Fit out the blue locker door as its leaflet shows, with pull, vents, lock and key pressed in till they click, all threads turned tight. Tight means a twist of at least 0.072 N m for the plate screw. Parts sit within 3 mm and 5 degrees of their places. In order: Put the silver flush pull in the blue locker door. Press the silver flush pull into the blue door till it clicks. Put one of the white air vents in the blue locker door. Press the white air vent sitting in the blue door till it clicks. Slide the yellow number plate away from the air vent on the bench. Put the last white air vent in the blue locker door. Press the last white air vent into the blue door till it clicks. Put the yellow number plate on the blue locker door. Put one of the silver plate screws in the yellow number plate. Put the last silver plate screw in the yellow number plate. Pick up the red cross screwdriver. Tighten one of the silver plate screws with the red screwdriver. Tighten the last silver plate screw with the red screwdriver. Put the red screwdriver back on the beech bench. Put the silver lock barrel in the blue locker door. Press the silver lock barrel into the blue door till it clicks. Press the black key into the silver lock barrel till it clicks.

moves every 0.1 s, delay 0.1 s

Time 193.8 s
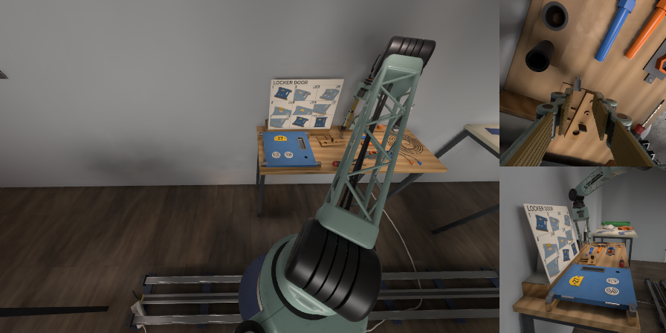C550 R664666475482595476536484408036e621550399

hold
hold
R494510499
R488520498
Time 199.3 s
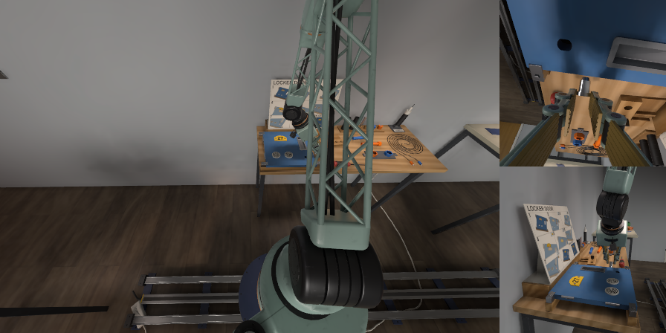C551 R603674425562578501499500600024e548494390

R495500500
R495499500500500502500
R497500500500500507500
R499500499500500513500
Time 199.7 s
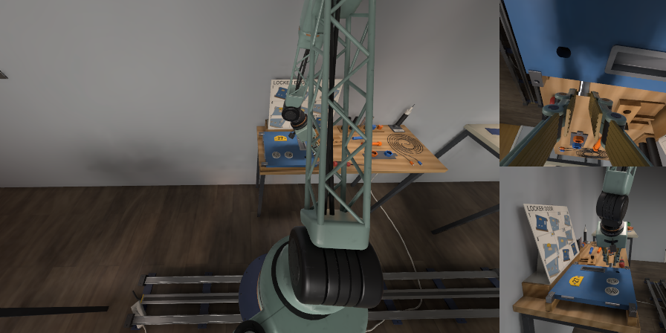C550 R601674425557582501499500600024e549493389

R501500499500500516500
R500499500500500516500
R500499500500500516500
R501500501500500516500
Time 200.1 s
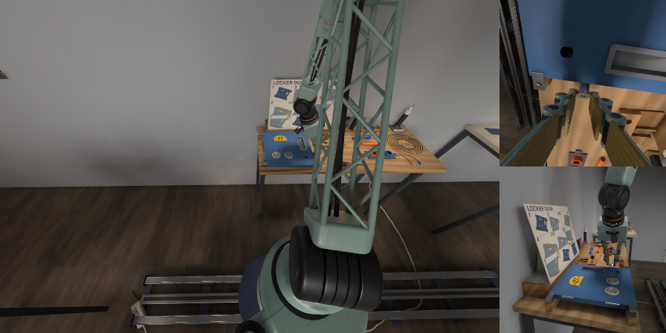C550 R601674425537593500499500600024e560486382

R501500501500500515500
R501501500500500514500
R500501500500500513500
R501500500500500512500
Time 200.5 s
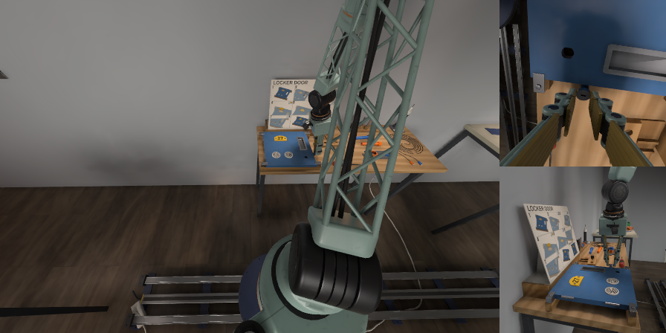C550 R601674425519598500499500600024e570484377

R500500500500500512500
R500501500500500512500
R500501500500500513500
R500501500500500510500
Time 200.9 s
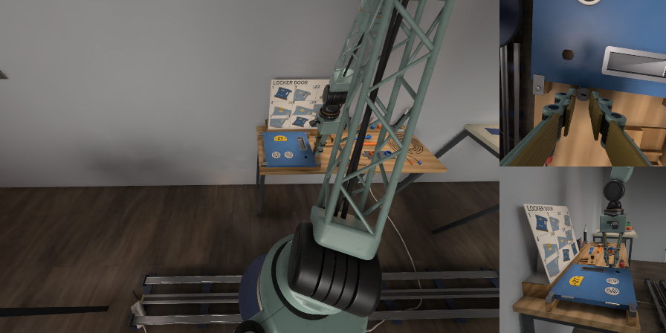C551 R601674425504600499499501600024e579485375

R500500500
hold
hold
R502498500501500500490
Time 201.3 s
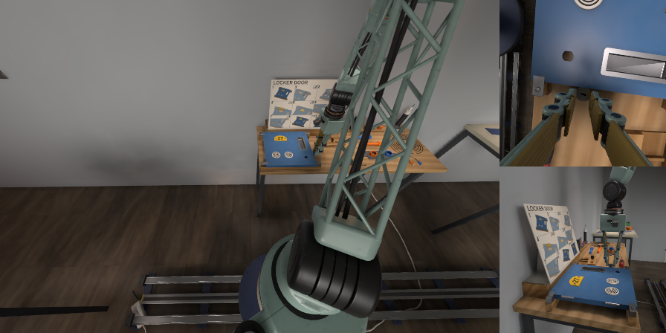C550 R601674425500600500499500600024e582485375

R503495500501500500490
R502487500500500500490
R498481499
R488479493499497500500
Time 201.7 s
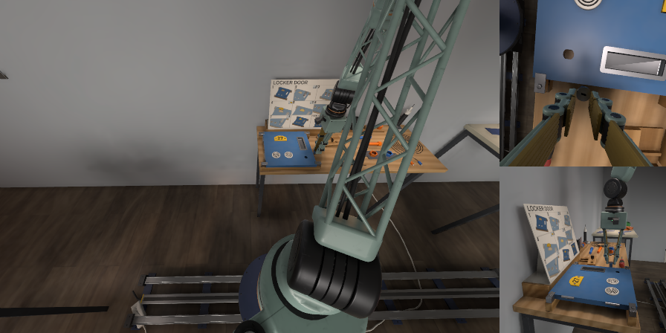C550 R601669425500600500499500600023e581481371

R477482487500494500500
R470489483500493499500
R469497482499493500500
R476507488499494501500
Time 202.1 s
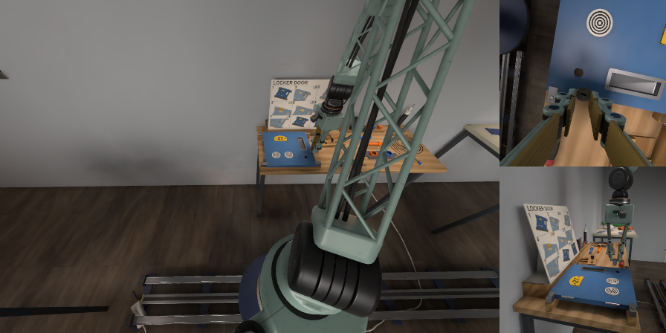C550 R589664418502600501488499599023e572475366

R486512493499496501500
R495509497
R499503498
hold
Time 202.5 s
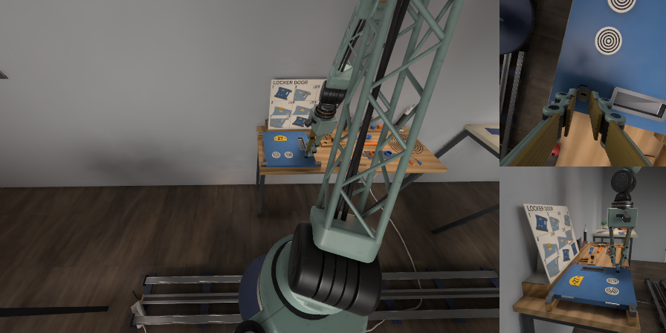C550 R586667417501600500485500599023e571476368

hold
R500503500
R500506501500501500500
R500508501
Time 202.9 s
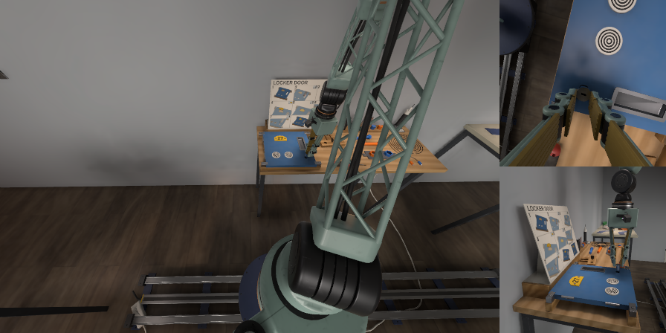C550 R586669417501600500486500599023e571477369

R500507500
R500506500
R500505500
R500503500
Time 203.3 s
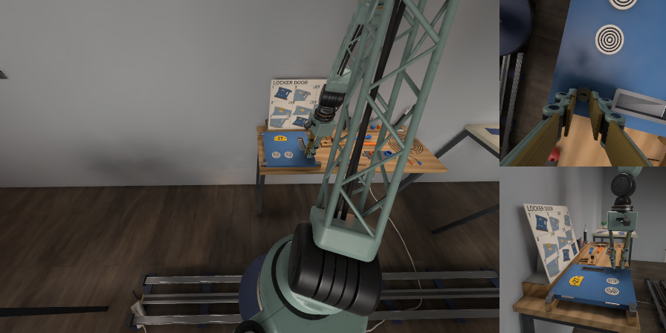C550 R586672417500600501486499599023e572479371

hold
hold
R500502500
R501504500
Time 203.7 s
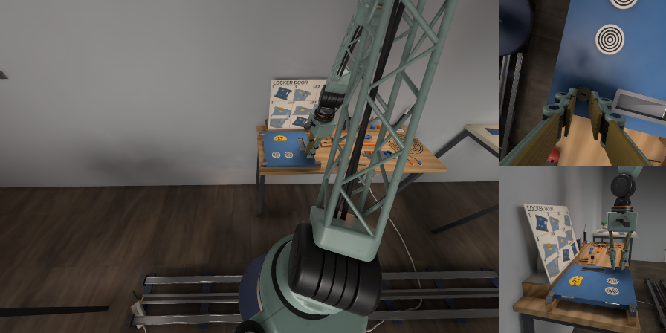C550 R586672417500600500486500599023e572479372

R501504500
hold
hold
R500500500
hold
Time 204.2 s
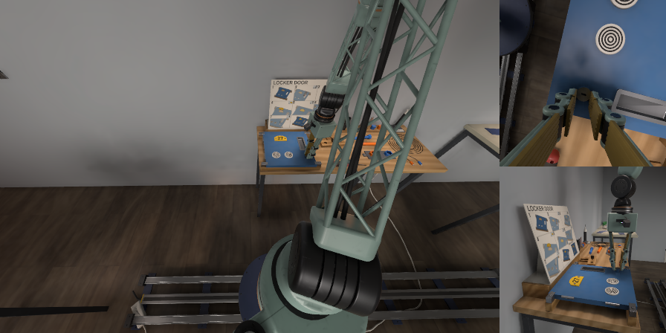C550 R586673417500600500486500599023e572479372

hold
hold
R500500500500500500510
R500500500500500500509
hold
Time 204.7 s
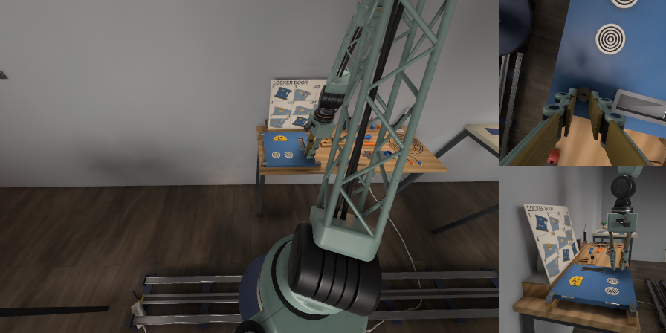C550 R586673417500600501486500599024e572479372

hold
hold
hold
R500497500
R501491500
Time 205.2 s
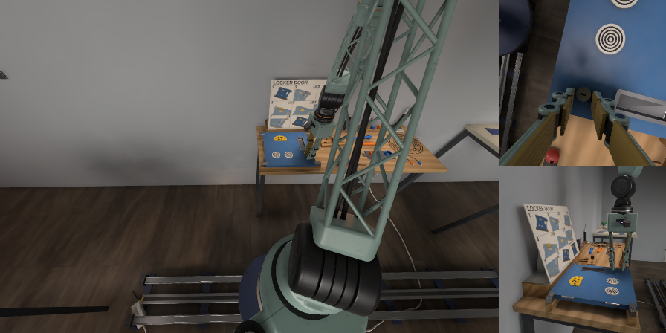C550 R586672417500600501486500599032e572479371

R499488499
R493493499
R490500499
R494502500499500500500
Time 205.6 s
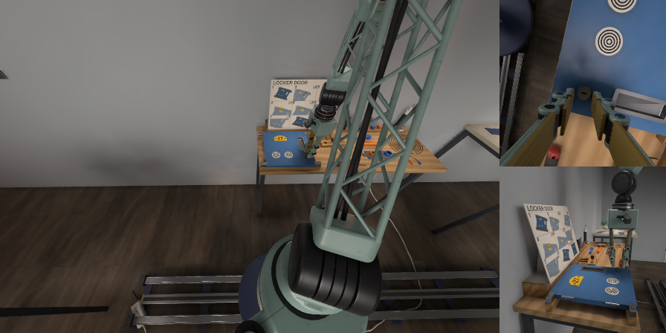C550 R584669417500600501486499599032e570477370

hold
R500500500500500501500
R500500500500500501480
hold
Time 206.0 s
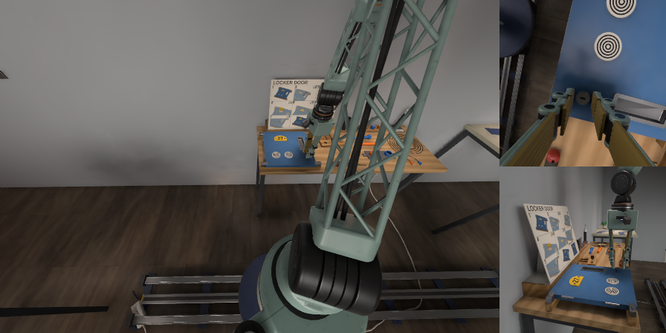C550 R583669416500600500486500599032e570477370

hold
hold
hold
hold
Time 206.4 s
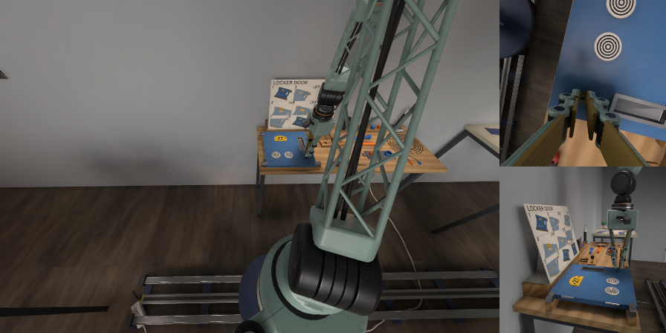C550 R584669416500600500486500599012e570477370

R500502500
R500509500
R500514500
R500513500
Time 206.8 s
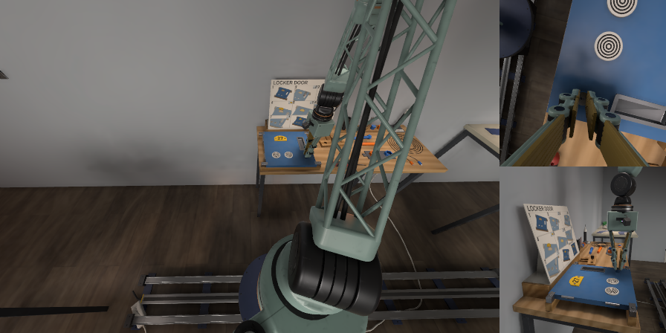C550 R584673417500600500486500599012e571479372

R500512500
R500513500
R500513500
hold
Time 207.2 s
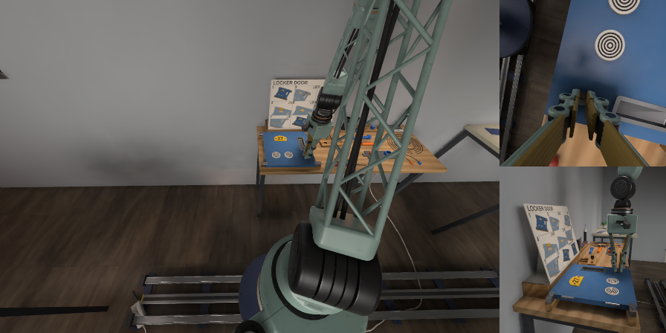C550 R584674417500600500486500599012e571480374

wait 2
R499504500500500500510
R500496500500501500517
R505491504500505500500
R511489510500510500500
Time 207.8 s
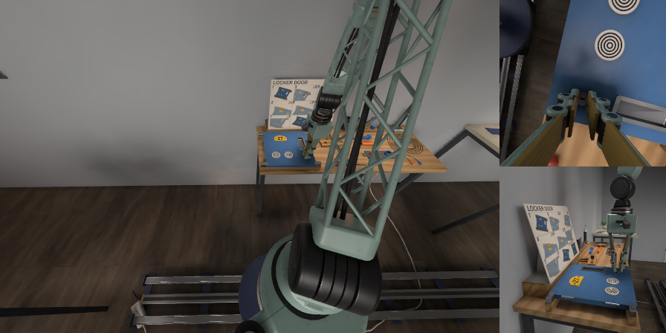C550 R584672417500600500488500599029e571479372

R520494518500517500500
R526498523500523500500
R530499526500526500500
R531499528501528500500
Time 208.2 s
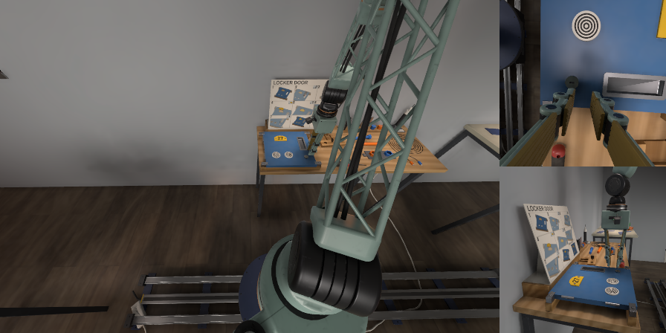C550 R595670426499600499521501598029e577482373

R533499528501528499500
R533500528501528499500
R532499528501528499500
R531499528501527499500
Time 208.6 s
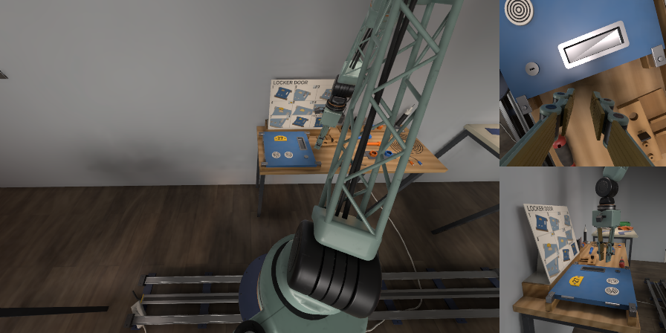C550 R607669437499600499556502583029e585488377

R532499529501527498500
R532499528501528498500
R532500528501528498500
R532500528501528499500
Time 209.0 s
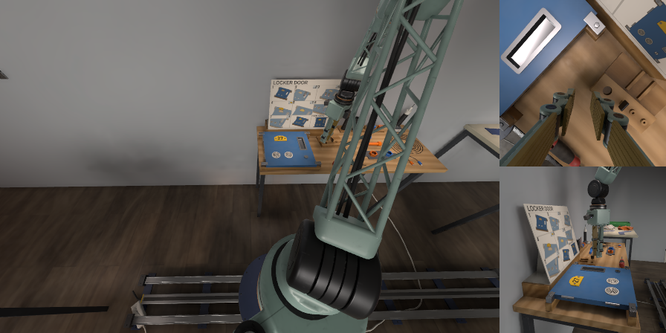C550 R621669449499600499585502552029e592496381

R530499527502526499500
R527500524502524498500
R521505518501518498500
R514509512501511499500
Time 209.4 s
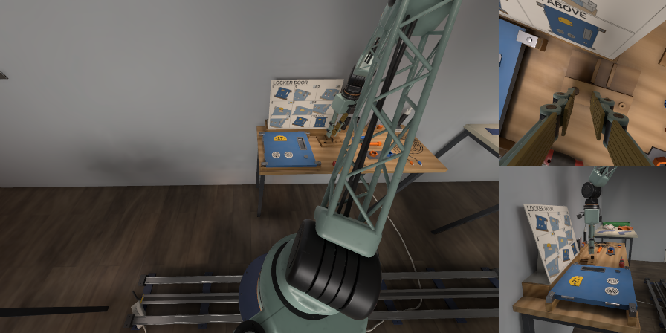C550 R634669460499600499599501517029e598504385

R506507506502505499500
hold
R499500500501500499500
hold
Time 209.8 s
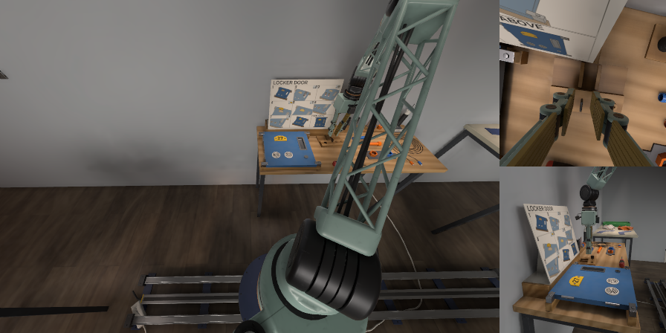C550 R636671463499600500600501509029e599505386

hold
R501505492500500500494
R501511485
R501516486
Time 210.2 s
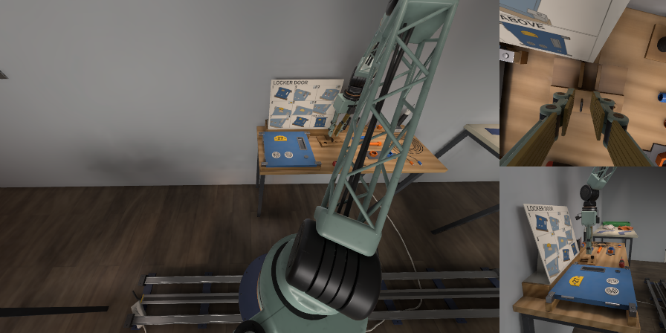C550 R636673460500600500600500509029e600505385

R501516492
R501514496
R500510498
R500505500
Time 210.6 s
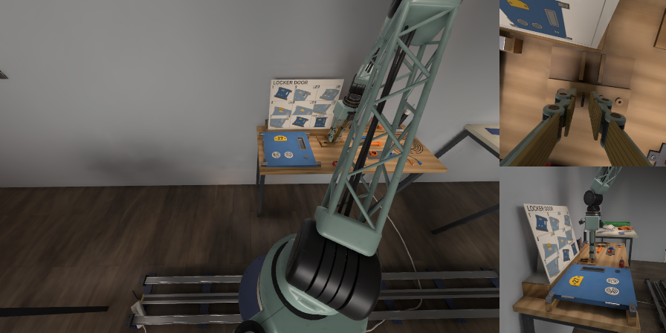C550 R637679457499600500600501509023e601508386

hold
hold
R500499500500500499476
R500500500
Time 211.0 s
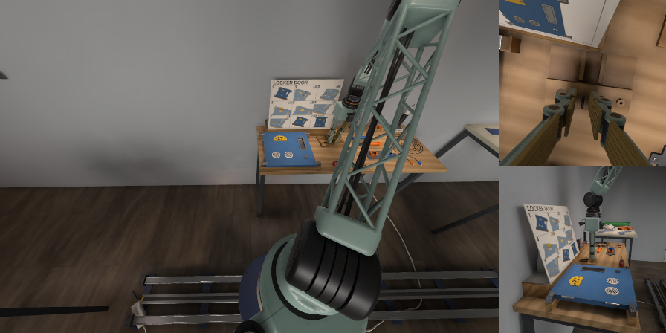C550 R637680457500600500600500509023e601508386

hold
hold
hold
hold
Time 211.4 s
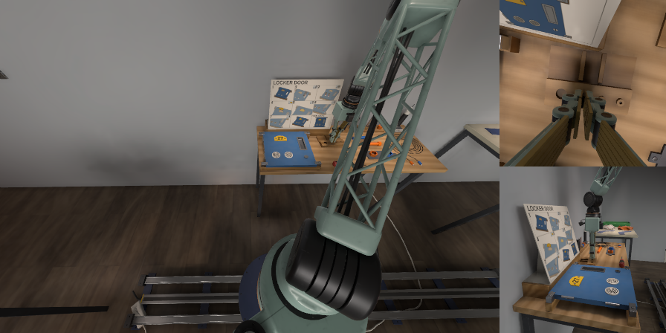C550 R637680457500600500600500509003e601508386

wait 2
R500496500
R500493500
R500490500
R500490500
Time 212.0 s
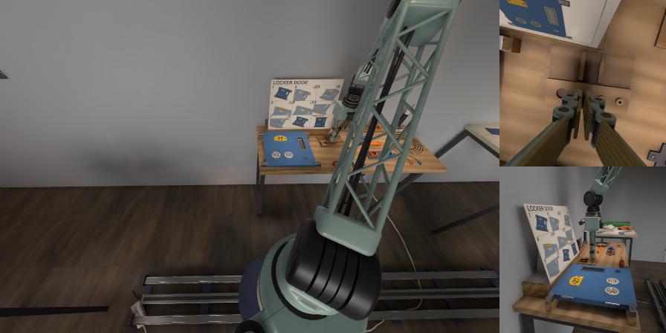C550 R637678457501600500600499509003e600506385

R500489500
R499489500
R498484498
R495478496
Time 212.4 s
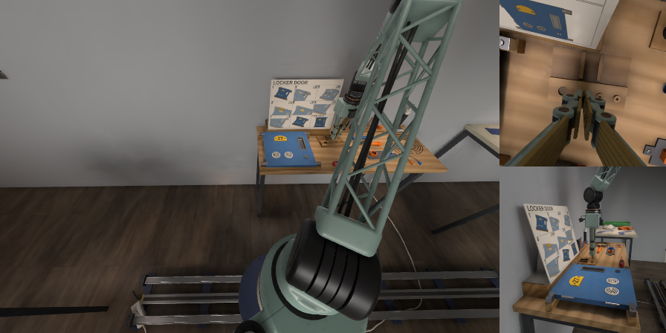C550 R636673457500600500600500509003e599502383

R484478488
R472484479500501501500
R464489472500502501500
R461494469499502501500
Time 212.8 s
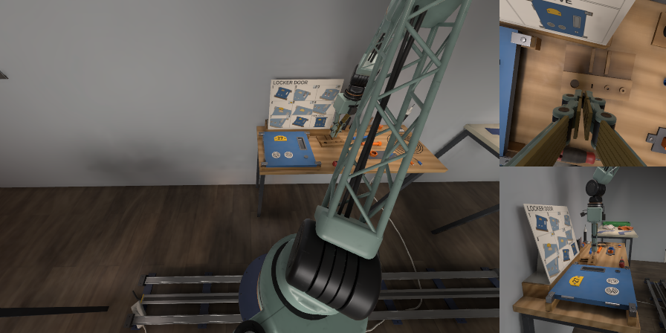C550 R628665451501600501600499508003e592491377

R460498469498502501500
R460499469
R460498469498502501500
R460498469
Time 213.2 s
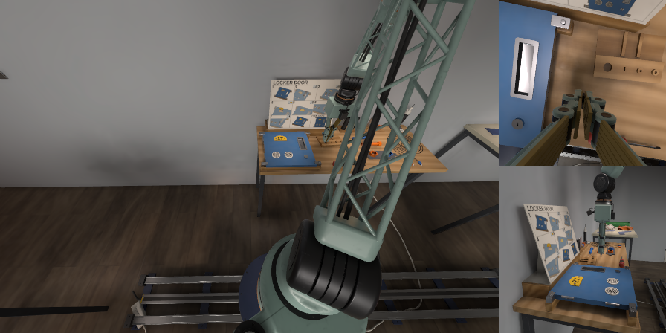C550 R610663437501600502600499506003e582482371

R460498469498502502500
R460498469
R462499471498502502500
R466500474
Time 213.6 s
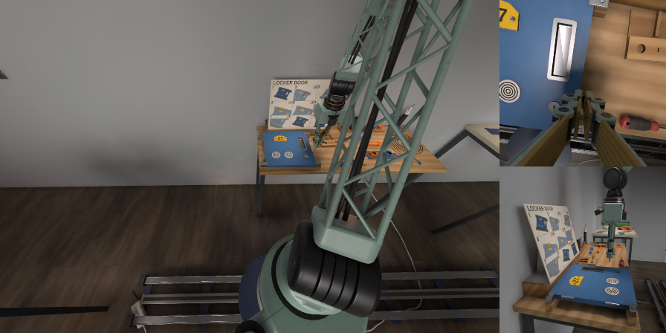C550 R593662424501600501600499503003e572475366

R476507481
R486512489499501501500
R494510495
hold
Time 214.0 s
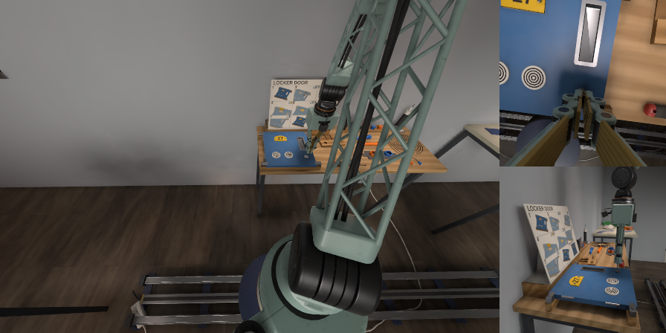C551 R584666416501600500600499501003e569475367

hold
hold
R500504500
R500507500
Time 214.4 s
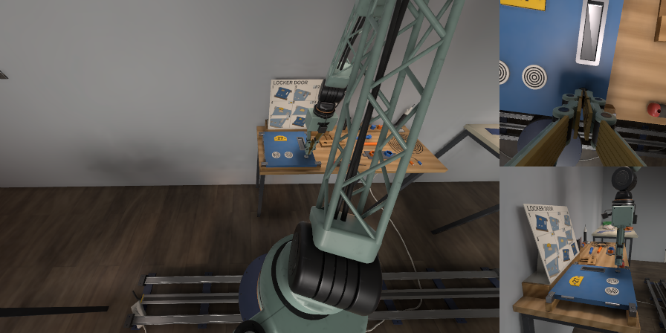C550 R584666416500600500600500501003e569475368

R500508501
R500506500
hold
hold
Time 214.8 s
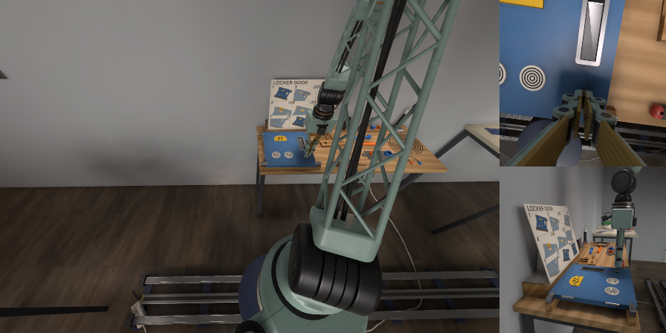C550 R584669416500600500600500501003e570477369

hold
R500503500
R500506500
R500507501
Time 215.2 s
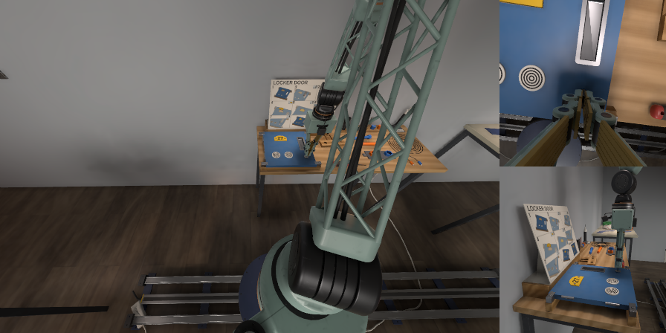C550 R584670416500600500600500501003e570477370

R500506500
R500506500
R500507500
hold
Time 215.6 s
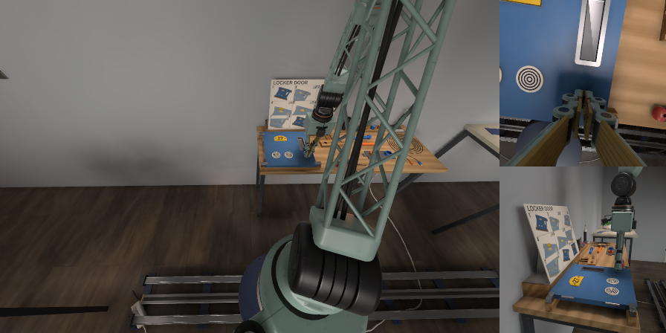C550 R584672417500600500600500501003e571479372

hold
R500502500
R500501500500500500518
R500500500
hold
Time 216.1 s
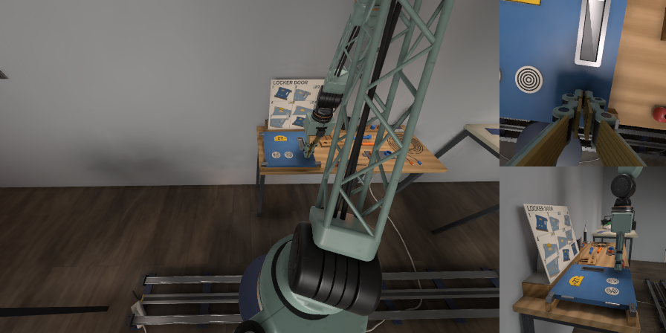C550 R584672417500600500600500501004e571479372

hold
hold
hold
R500498500
R500488500
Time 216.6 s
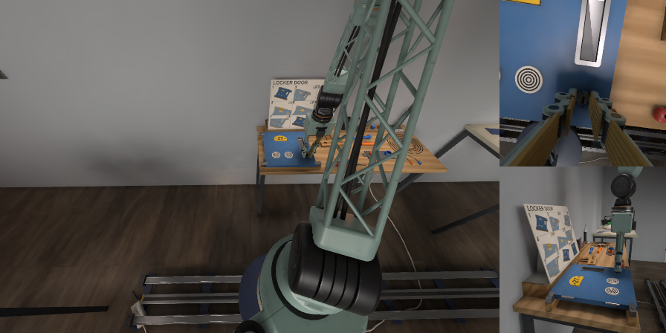C550 R584672417500600500600500501024e571479372

R500477500
R500471500
R502471501500500501540
R507465501499500501540
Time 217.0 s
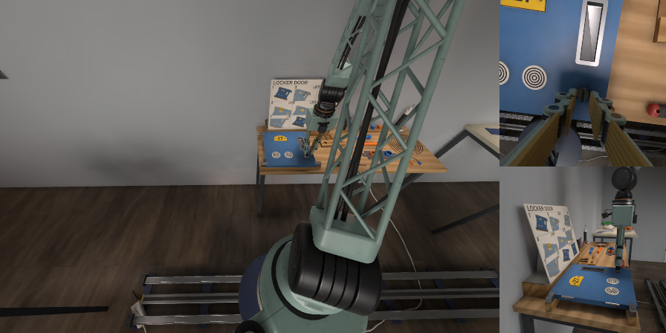C550 R584662417500600501600500501024e569471363

R513457500499500500540
R519455500499500500540
R524460500500500500540
R523469500499500500532
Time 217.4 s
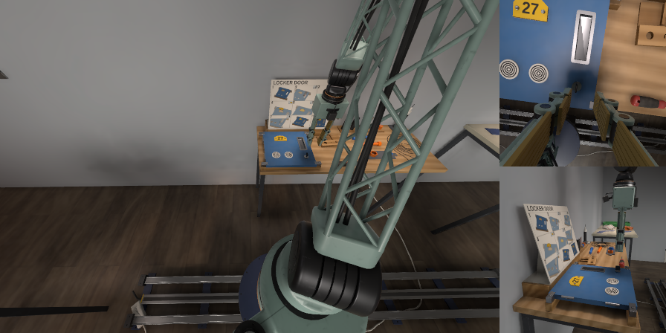C550 R590644417500600501600500501055e569462350

R517477500
R509488501
hold
hold
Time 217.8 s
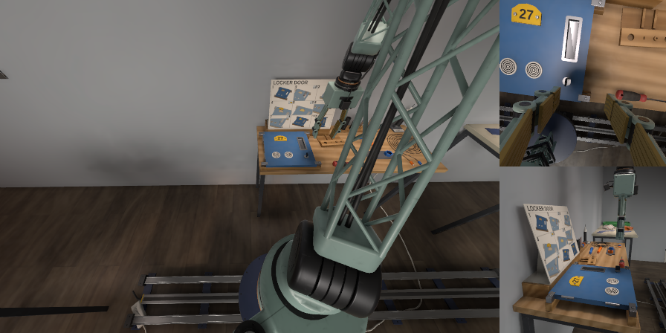C550 R596636417500600500600500501080e570460346

hold
hold
hold
hold
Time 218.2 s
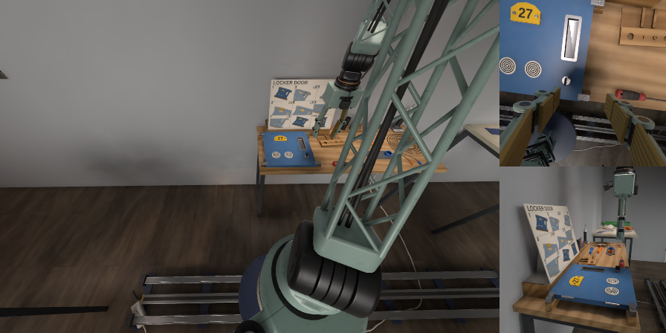C550 R596636417500600500600500501080e570460346

hold
hold
hold
hold
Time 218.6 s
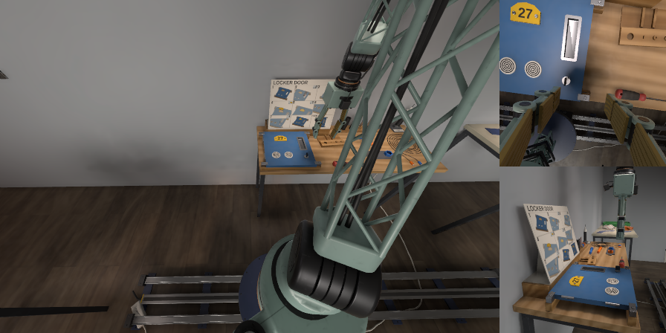C550 R596636417500600500600500501080e570460346

hold
hold
hold
hold
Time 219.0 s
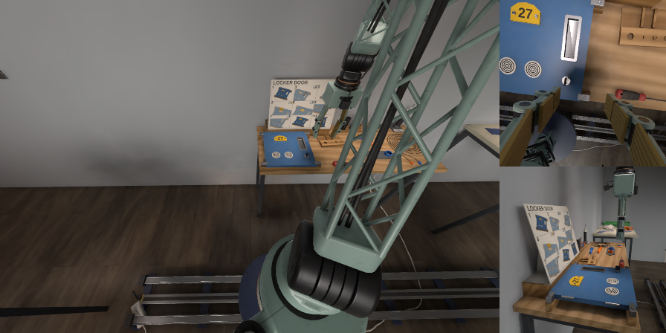C550 R596636417500600500600500501080e570460346

done
